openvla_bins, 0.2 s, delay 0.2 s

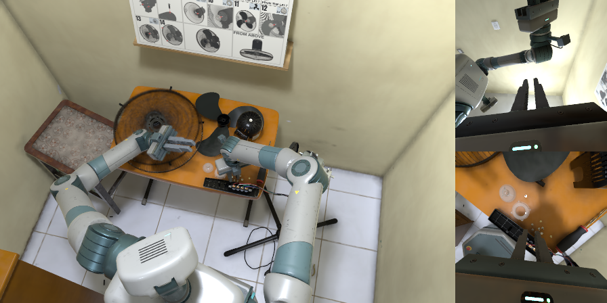R 24 104 1681, 3 44 90, 94 -32 13, 20. L -134 -20 1459, 78 9 -62, 41 -83 38, 15. Base. Camera 2259, -3 -44 -90

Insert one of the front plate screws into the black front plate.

126 124 134 129 127 128 23 128 128 128 128 128 128 29 128 128 128
